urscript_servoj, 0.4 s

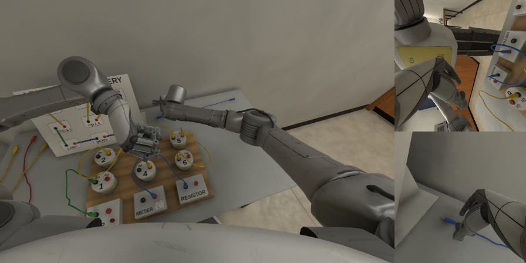R joints 62 6 -72 71 34 -52 71, 674 219 31, -11 29 -95, 94 34 0, 10, tips 17 32 122, 18 70 123, 7 47 80, -11 43 72. L joints 45 73 -48 130 -46 67 46, 332 116 272, 14 -73 -67, 98 18 0, 11, tips 17 -32 122, 18 -70 124, 7 -47 80, -11 -43 72. Torso joints 777. Base. Camera 129 5 616, 59 2 -81, 4 -100 0
servoj([1.0870, 0.1109, -1.2503, 1.2387, 0.6016, -0.8992, 1.2313]) # right
rq_move(230) # right
set_thumb([0.017, 0.032, 0.122]) # right
set_index([0.018, 0.070, 0.123]) # right
set_middle([0.007, 0.047, 0.080]) # right
set_ring([-0.011, 0.043, 0.072]) # right
servoj([0.7898, 1.2661, -0.8322, 2.2616, -0.8013, 1.1659, 0.8088]) # left
rq_move(229) # left
set_thumb([0.017, -0.032, 0.122]) # left
set_index([0.018, -0.070, 0.124]) # left
set_middle([0.007, -0.047, 0.080]) # left
set_ring([-0.011, -0.043, 0.072]) # left
set_torso([0.777])
set_base([0.000, 0.000, 0.0000])

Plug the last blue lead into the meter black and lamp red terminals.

servoj([1.0819, 0.0955, -1.2544, 1.2231, 0.5882, -0.8937, 1.2368]) # right
rq_move(231) # right
set_thumb([0.016, 0.032, 0.122]) # right
set_index([0.018, 0.069, 0.124]) # right
set_ring([-0.011, 0.044, 0.071]) # right
servoj([0.7889, 1.2667, -0.8317, 2.2613, -0.8006, 1.1663, 0.8076]) # left
rq_move(228) # left
set_base([0.000, 0.000, -0.0004])
